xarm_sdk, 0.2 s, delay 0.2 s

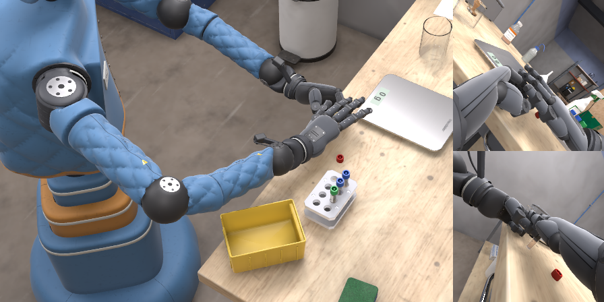R 655 -270 1, 46 30 -83, 73 41 55, 28, tips 58 103 74, 33 139 100, 6 157 96, -22 144 97. L 662 -260 42, 3 -100 -9, -100 -3 0, 7, tips 17 -36 123, 25 -60 125, 6 -59 124, -14 -43 56. Camera 314 -1375 1409, 5 62 -78, 98 -17 -7
right.set_servo_cartesian([654.7, -270.0, 0.8, 146.6, -1.6, 120.8])
right.set_gripper_position(250)
right.move_thumb(57.9, 103.2, 74.1)
right.move_index(32.9, 139.1, 100.4)
right.move_middle(5.6, 156.7, 96.0)
right.move_ring(-21.9, 144.2, 96.6)
left.set_servo_cartesian([661.8, -259.8, 41.7, -178.7, -84.9, -89.8])
left.set_gripper_position(64)
left.move_thumb(16.8, -35.9, 122.6)
left.move_index(24.7, -60.1, 125.4)
left.move_middle(5.6, -59.3, 123.8)
left.move_ring(-13.6, -42.7, 56.1)

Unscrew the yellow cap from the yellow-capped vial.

right.set_servo_cartesian([648.7, -270.8, -30.0, 149.3, -3.9, 131.5])
right.set_gripper_position(135)
right.move_thumb(57.8, 103.2, 74.1)
right.move_index(33.1, 143.3, 96.1)
right.move_middle(5.6, 143.5, 111.5)
right.move_ring(-22.2, 144.2, 96.6)
left.set_servo_cartesian([662.0, -260.5, 39.4, -178.7, -84.9, -90.1])
left.set_gripper_position(0)
left.move_thumb(20.5, -63.8, 109.9)
left.move_index(22.6, -40.2, 117.2)
left.move_middle(5.6, -46.3, 117.7)
left.move_ring(-13.5, -42.8, 56.0)
